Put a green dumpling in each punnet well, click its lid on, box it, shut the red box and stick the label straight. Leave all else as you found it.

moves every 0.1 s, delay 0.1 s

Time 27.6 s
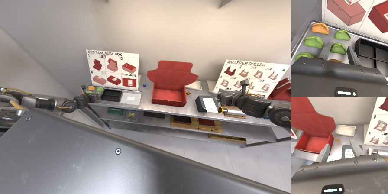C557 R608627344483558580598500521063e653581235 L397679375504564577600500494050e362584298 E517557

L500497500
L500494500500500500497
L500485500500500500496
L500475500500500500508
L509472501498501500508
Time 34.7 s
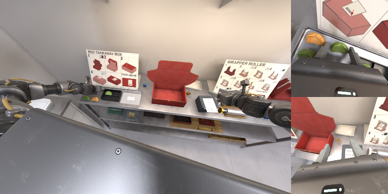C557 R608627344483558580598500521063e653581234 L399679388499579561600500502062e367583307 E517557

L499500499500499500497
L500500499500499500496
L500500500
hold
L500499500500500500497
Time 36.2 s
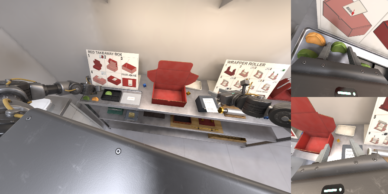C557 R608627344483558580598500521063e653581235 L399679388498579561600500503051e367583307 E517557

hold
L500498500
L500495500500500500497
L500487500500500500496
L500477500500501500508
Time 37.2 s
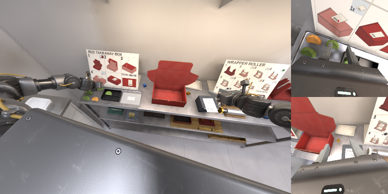C557 R608627344483557580598500521063e653581235 L407666385500580559600500500042e365576307 E517557

hold
hold
hold
L494499499498498500520
L489499499496495500500
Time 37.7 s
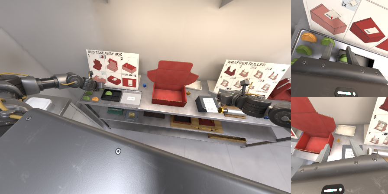C557 R608627344483558580598500521063e653581235 L410666384500582558600501498042e366577308 E517557

L481498499494491499500
L477498498492489499500
L478498498492491499500
L484498498494493499500
L491499499
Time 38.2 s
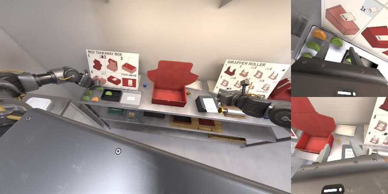C557 R608627344483558580598500521063e653581235 L401665383494587548599500512062e366575309 E517557

hold
hold
hold
hold
L500506502500503500500
L499512504500507500500
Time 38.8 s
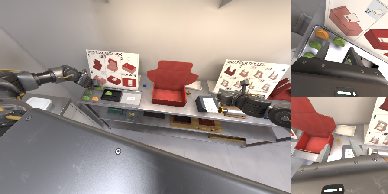C557 R608627344483558580598500521063e653581235 L400665383493588547599500515062e365574309 E517557

L498519507500512500500
L498522509500513500500
L499522509500511500500
L499519507500507500500
L500516507
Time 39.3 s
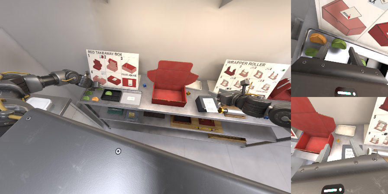C557 R608627344483558580598500521063e653581235 L399674386501588547600500498062e368578310 E517557

L500513507
L500508504
hold
hold
L500499500500500500497
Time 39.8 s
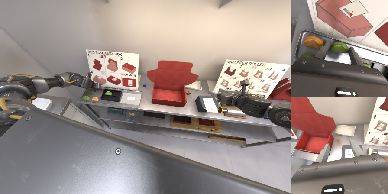C557 R608627344483558580598500521063e653581234 L399679389503588547600500495062e370582311 E517557

hold
hold
L500500500500500500497
L500500500
L500500500501500500497
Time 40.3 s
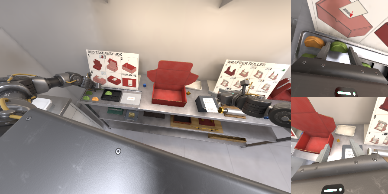C557 R608627344483558580598500521063e653581234 L399679389503588547600500495056e370582312 E517557

hold
hold
L500500500500500500497
hold
hold
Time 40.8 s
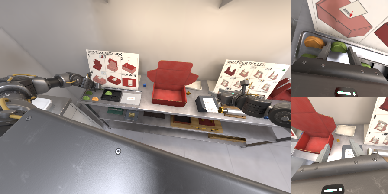C557 R608627344483558580598500521063e653581235 L399679389503588547600500495052e370582311 E517557

L500500500500500500497
hold
hold
L500500499500500500497
hold
hold
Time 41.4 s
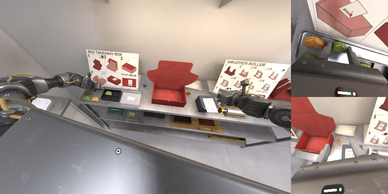C557 R608627344483558580598500521063e653581234 L399679389503588547600500495048e370582311 E517557

hold
L500496500499500500497
L500491500499500500496
L500480501500500500508
L502473500500500500497
L514471495499501500500
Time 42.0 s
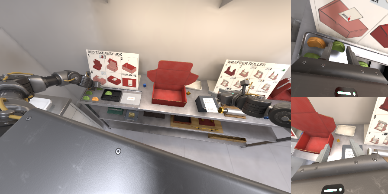C557 R608627344483558580598500521063e653581234 L399674389502588547600500495044e369580311 E517557

L525476490498502500500
L523486492
hold
hold
hold
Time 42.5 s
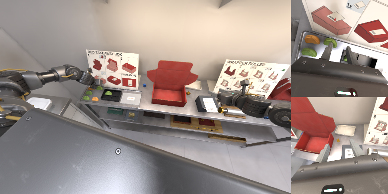C557 R607627344483558580598500521063e652581235 L406666386503589545600500493042e367576311 E517557

L492502498501500500520
L485503496501499500500
L481504494501499500500
L482505495501499500500
L488503497
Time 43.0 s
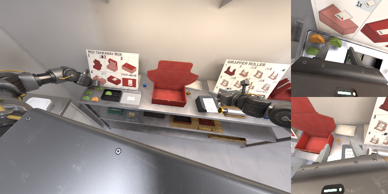C557 R607627344483558580598500521063e653581235 L401667385503589546600500494062e366575309 E517557

hold
L499500500
hold
hold
hold
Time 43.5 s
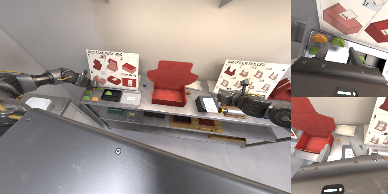C557 R608627344483558580598500521063e653581234 L398668384503588547600500495062e364575308 E517557

hold
L499506502500503500500
L499513505500507500500
L498517507500510500500
L498518508500510500500
L499516507500507500500
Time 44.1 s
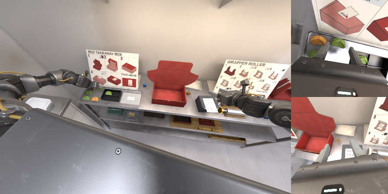C557 R608627344483558580598500521063e653581235 L398672386506588546599500487062e366577309 E517557

L500514506500504500500
L502511505
L501510505
L501507503
hold
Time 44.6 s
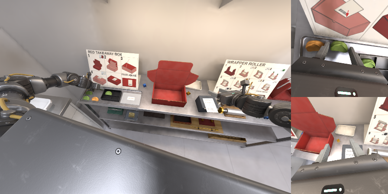C557 R608627344483558580598500521063e653581235 L398679389510588546598500480062e369581311 E517557

hold
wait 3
L500500500500500500497
hold
hold
L499500500500500500497
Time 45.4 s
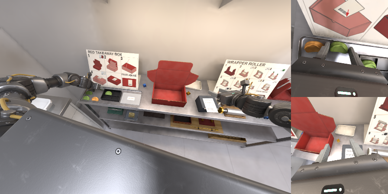C557 R608627344483558580598500521063e653581235 L398680389509588546598500480059e370582311 E517557

hold
L500500500500500500497
hold
hold
L500500501500500500497
